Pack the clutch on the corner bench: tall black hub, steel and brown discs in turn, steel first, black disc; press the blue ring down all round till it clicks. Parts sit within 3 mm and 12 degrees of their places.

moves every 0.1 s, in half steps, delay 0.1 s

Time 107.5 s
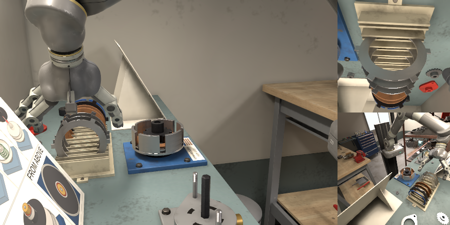C516 R451552409488586549402499479149t500413676i530625657m500585678r470625657e552458378

R500514500t500503500m500498500
R500530500t500504501i500499501m500495501r500499501
R501544498t500502500i500499500m500498500r500499500
R501548498501500498500t500503501i500499501m500496501r500499501
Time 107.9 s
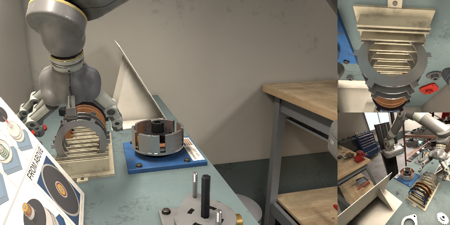C516 R451558409488586549402499479143t500415676i530624658m500582679r470624658e550459378

R500534500t500502499i500501499m500499499r500501499
R500518500t500510499m500490499
R502506501t500510499m500490499
Rt500510500m500489500
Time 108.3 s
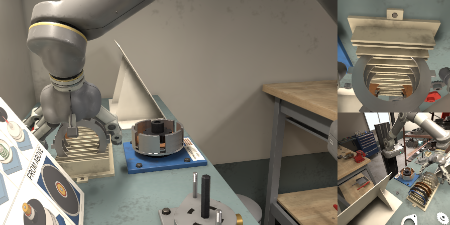C516 R451563409489586549402500479131t500421676i530624658m500575678r470625657e548461377

Rt500498501m500498501
Rt500500502i500499500m500491502r500496504
Rt500505503i500495504m500485503r500493506
Rt500509502i500492506m500485502r500493506
